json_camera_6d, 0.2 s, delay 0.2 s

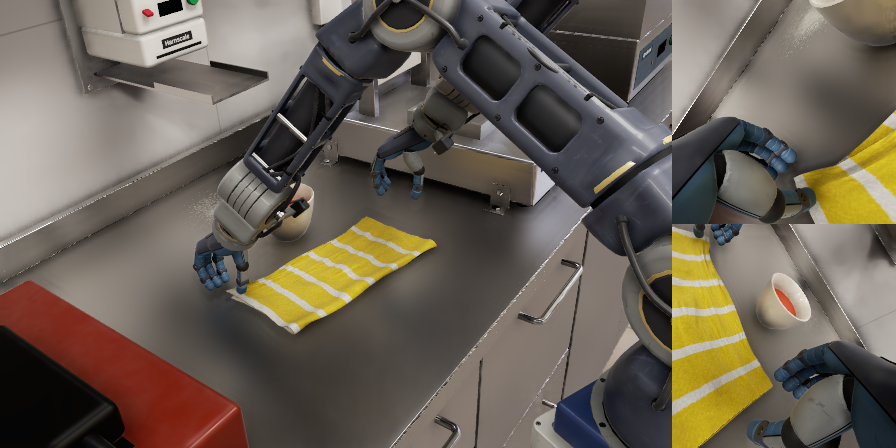R 101 -55 1058, 7 85 52, -91 -16 39, 42, tips 13 12 104, 18 67 105, 3 67 105, -10 67 102. L -158 87 987, 8 86 51, 77 27 -58, 28, tips 12 -19 105, 18 -60 105, 3 -60 105, -11 -60 102. Camera 594, -7 -85 -52
{"right": {"position": [0.101, -0.055, 1.058], "rotation": [-0.418, 0.495, -0.762, -0.906, -0.164, 0.390], "gripper": 0.042, "thumb": [0.013, 0.012, 0.104], "index": [0.018, 0.067, 0.105], "middle": [0.003, 0.067, 0.105], "ring": [-0.010, 0.067, 0.102]}, "left": {"position": [-0.158, 0.087, 0.987], "rotation": [0.637, -0.436, 0.636, 0.766, 0.268, -0.584], "gripper": 0.028, "thumb": [0.012, -0.019, 0.105], "index": [0.018, -0.060, 0.105], "middle": [0.003, -0.060, 0.105], "ring": [-0.011, -0.060, 0.102]}}

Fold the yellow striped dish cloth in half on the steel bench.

{"right": {"position": [0.101, -0.055, 1.059], "rotation": [-0.418, 0.495, -0.762, -0.906, -0.163, 0.390], "gripper": 0.043, "thumb": [0.012, 0.012, 0.104], "index": [0.018, 0.067, 0.105], "middle": [0.003, 0.067, 0.105], "ring": [-0.010, 0.067, 0.102]}, "left": {"position": [-0.158, 0.096, 0.992], "rotation": [0.637, -0.433, 0.638, 0.767, 0.266, -0.585], "gripper": 0.025, "thumb": [0.012, -0.022, 0.105], "index": [0.018, -0.057, 0.105], "middle": [0.003, -0.057, 0.105], "ring": [-0.011, -0.057, 0.102]}}
